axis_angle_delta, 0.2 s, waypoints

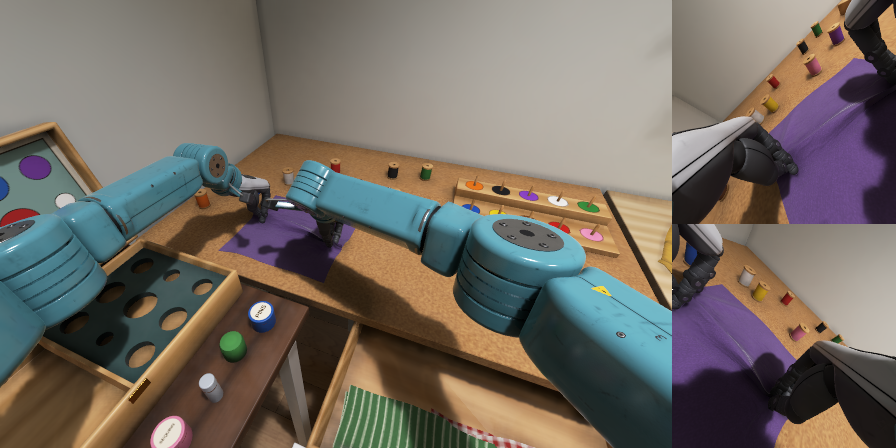R 682 9 815, 0 0 -100, 92 -38 0, 0, tips 15 32 124, 20 44 123, 6 43 123. L 754 180 813, 0 0 -100, -92 38 0, 0, tips 11 -56 119, 21 -43 123, 4 -69 123. Base. Head 0 40. Camera 201 0 1260, 76 0 -64, 0 -100 0

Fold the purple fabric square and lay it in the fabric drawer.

right position: 0.1 -0.1 -0.2; rotation: -0.75 -0.39 -0.54 0.3; thumb: 0.4 3.0 -1.3; index: -0.2 -1.6 -0.9; middle: -0.1 -0.6 -0.3
left position: 0.0 0.0 -0.1; rotation: 0.19 -0.30 -0.93 0.4; thumb: 0.7 -1.5 -0.8; index: -0.3 1.4 -0.8; middle: 0.0 0.3 -0.1
base: 0.0 0.0 0.0
